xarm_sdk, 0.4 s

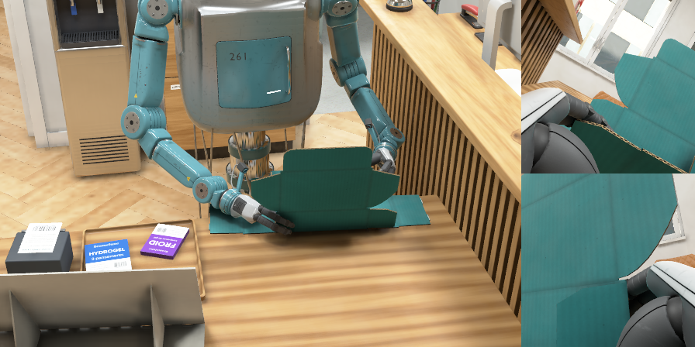R 514 11 826, 27 87 -42, 91 -9 40, 38, tips 16 19 124, 21 74 125, 4 71 125. L 362 239 837, 45 -87 -19, -88 -41 -24, 64, tips 15 -8 125, 21 -86 125, 4 -86 125. Base. Camera 2038 -297 1913, -84 14 -52, 17 99 -1
right.set_servo_cartesian([513.9, 11.3, 826.4, 136.9, -54.6, 121.7])
right.set_gripper_position(337)
right.move_thumb(15.7, 19.3, 124.2)
right.move_index(21.3, 73.8, 125.2)
right.move_middle(3.9, 71.1, 125.5)
left.set_servo_cartesian([362.3, 238.6, 836.9, -128.8, -72.1, -115.1])
left.set_gripper_position(565)
left.move_thumb(15.0, -7.7, 124.6)
left.move_index(21.1, -86.4, 125.4)
left.move_middle(3.9, -86.5, 125.3)
base.move(0.0, 0.0, 0.0)

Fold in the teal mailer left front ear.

right.set_servo_cartesian([516.6, 11.2, 832.1, 143.1, -57.8, 114.5])
right.set_gripper_position(387)
right.move_thumb(15.4, 15.9, 124.2)
right.move_index(21.4, 77.0, 125.2)
right.move_middle(3.9, 74.2, 125.5)
left.set_gripper_position(564)
left.move_thumb(15.0, -7.4, 124.5)
left.move_index(21.0, -86.4, 125.4)
left.move_middle(4.0, -85.8, 125.0)
base.move(0.0, -0.1, 0.0)
